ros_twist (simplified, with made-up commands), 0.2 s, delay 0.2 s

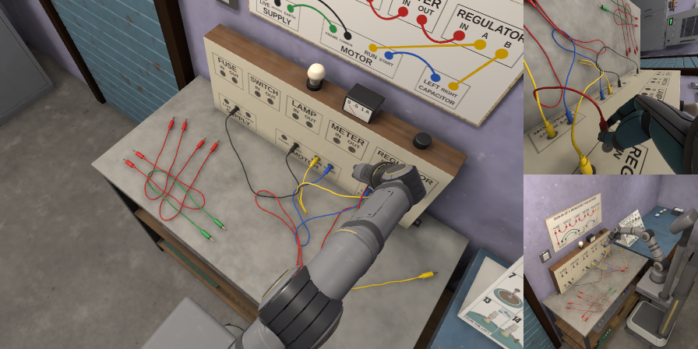R 644 -1 995, 61 -20 -77, -2 96 -26, 2, tips 14 30 104, 14 50 106, 6 38 53. Base. Camera 143 -58 1739, 40 32 -86, 62 -79 0

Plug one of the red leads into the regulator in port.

twist: {linear: {x: 0.028, y: -0.001, z: -0.001}, angular: {x: 0.00, y: 0.00, z: 0.00}}
gripper: {position: 0.000}
thumb: {thumb_x: 0.000, thumb_y: 0.000, thumb_z: 0.000}
index: {index_x: 0.000, index_y: 0.000, index_z: 0.000}
middle: {middle_x: 0.000, middle_y: 0.000, middle_z: 0.000}
cmd_vel: {linear: {x: 0.000, y: 0.000}, angular: {z: 0.00}}
